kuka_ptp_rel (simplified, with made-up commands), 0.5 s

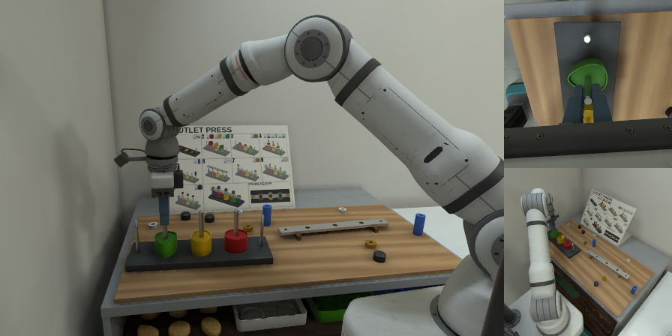R joints -50 45 75 0 60 -39, 474 501 120, 0 0 -100, 100 -1 0, 11. Torso joints 511. Base. Camera -292 488 469, 93 -24 -29, -24 -97 3

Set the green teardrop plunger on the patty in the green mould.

PTP_REL {A1 0.01, A2 -0.04, A3 0.09, A4 -0.01, A5 -0.11, A6 0.00}
GRIP(28.6)
